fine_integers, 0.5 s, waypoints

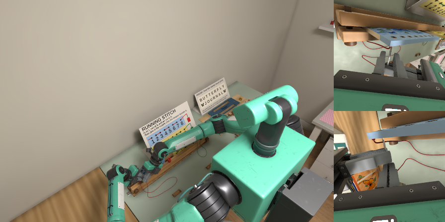R 515 248 140, 0 61 -79, 1 -79 -61, 2. L 546 256 141, 0 -62 -79, 0 -79 62, 18. Base. Camera -138 554 1279, 60 -45 -66, -63 -77 -5
51500,24827,13973,-24818,-74,-94,238,54629,25601,14056,24767,54,22,1760,0,0,0

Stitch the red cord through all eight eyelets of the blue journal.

52616,24795,14140,-24816,-72,-93,33,57159,29002,18267,24767,53,20,1760,9,1,0
